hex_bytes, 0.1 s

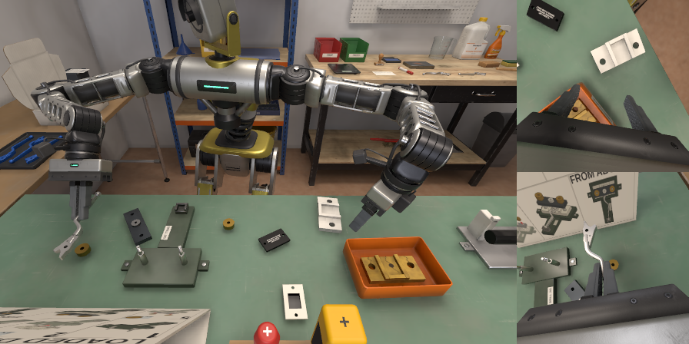R -392 417 392, 0 76 -64, -100 0 0, 5. L 249 434 408, -18 97 17, 73 1 69, 80. Base. Camera 1384, 0 60 80, 100 0 0

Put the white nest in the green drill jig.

800800800800800800FFF8C27FF8427A377F9D7455800800800
